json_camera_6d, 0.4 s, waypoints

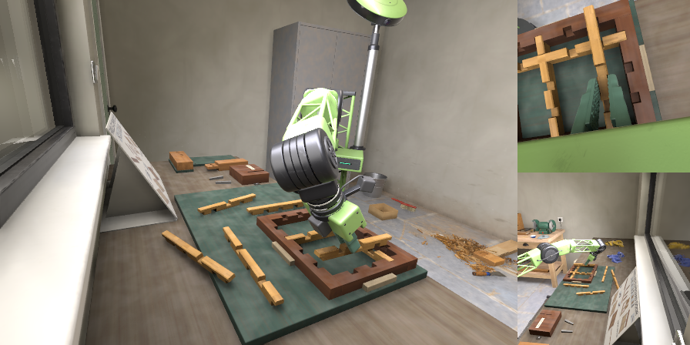R 193 154 559, 49 72 50, 44 29 -85, 14. Base. Camera 365, 5 -96 -29
{"arm": {"position": [0.193, 0.154, 0.559], "rotation": [0.750, -0.637, 0.178, 0.444, 0.286, -0.849], "gripper": 0.014}, "base": [0.000, 0.000, 0.000]}

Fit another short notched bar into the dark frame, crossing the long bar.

{"arm": {"position": [0.192, 0.156, 0.559], "rotation": [0.751, -0.636, 0.179, 0.444, 0.285, -0.849], "gripper": 0.000}, "base": [0.000, 0.000, 0.000]}
